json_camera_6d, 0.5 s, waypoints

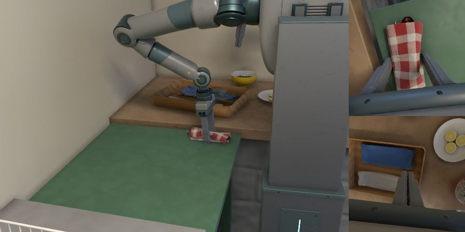R 308 -347 1713, -5 83 55, 85 33 -41, 2. L 152 81 1523, 16 92 35, -35 39 -85, 72. Base. Camera 694, -4 -92 -39
{"right": {"position": [0.308, -0.347, 1.713], "rotation": [0.524, -0.449, 0.724, 0.850, 0.329, -0.411], "gripper": 0.002}, "left": {"position": [0.152, 0.081, 1.523], "rotation": [0.924, -0.013, -0.383, -0.348, 0.389, -0.853], "gripper": 0.072}, "base": [0.000, 0.000, 0.000]}

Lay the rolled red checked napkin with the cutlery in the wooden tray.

{"right": {"position": [0.308, -0.347, 1.713], "rotation": [0.524, -0.449, 0.724, 0.850, 0.329, -0.411], "gripper": 0.006}, "left": {"position": [0.153, 0.082, 1.524], "rotation": [0.923, -0.013, -0.384, -0.348, 0.398, -0.849], "gripper": 0.064}, "base": [0.000, 0.000, 0.000]}
